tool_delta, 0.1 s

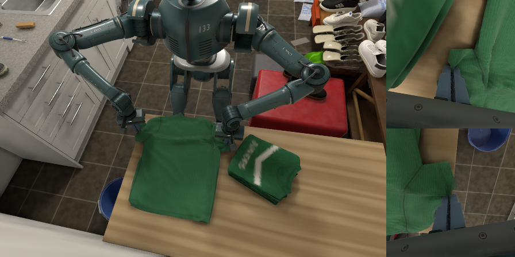R -326 886 503, 1 100 -1, -99 1 -12, 2. L 82 892 421, -1 100 -1, -98 -1 17, 3. Base. Camera 1738, -7 87 48, 100 8 0

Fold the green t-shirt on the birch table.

R500500500500500500498 L497493496500500504499 B500500500
